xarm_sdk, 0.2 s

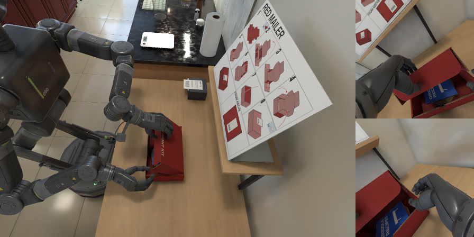R 526 -266 908, 74 53 -42, 61 -79 7, 20, tips 15 30 124, 20 67 125, 4 64 125, -12 68 121, -28 64 109. L 558 -131 983, 26 3 -97, -96 -10 -26, 38, tips 15 -21 124, 21 -74 125, 4 -74 125, -12 -74 122, -27 -76 109. Base. Camera 609 -492 1647, 1 57 -82, 99 9 7
right.set_servo_cartesian([526.0, -265.7, 907.9, 170.3, -64.8, 46.2])
right.set_gripper_position(179)
right.move_thumb(14.8, 30.2, 124.5)
right.move_index(19.5, 66.5, 124.7)
right.move_middle(4.2, 64.4, 125.3)
right.move_ring(-12.3, 67.6, 121.4)
right.move_little(-28.4, 64.0, 109.1)
left.set_servo_cartesian([557.9, -130.8, 982.8, -164.9, 0.0, -83.8])
left.set_gripper_position(337)
left.move_thumb(15.2, -21.0, 124.3)
left.move_index(20.8, -74.1, 125.4)
left.move_middle(4.0, -74.0, 125.5)
left.move_ring(-12.3, -74.5, 121.7)
left.move_little(-27.3, -76.5, 109.4)
base.move(0.0, 0.0, 0.0)

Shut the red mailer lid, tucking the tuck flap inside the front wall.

right.set_servo_cartesian([527.9, -314.6, 921.7, 170.3, -64.8, 46.2])
right.set_gripper_position(217)
right.move_thumb(14.8, 27.0, 124.8)
right.move_index(20.6, 67.5, 124.9)
right.move_middle(4.2, 66.8, 125.4)
right.move_ring(-12.3, 67.3, 121.4)
right.move_little(-27.6, 68.9, 109.1)
left.set_servo_cartesian([549.7, -130.2, 970.8, -158.7, -0.1, -83.0])
left.set_gripper_position(324)
left.move_thumb(16.7, -22.8, 124.2)
left.move_middle(4.0, -74.3, 125.5)
left.move_little(-27.3, -76.6, 109.4)
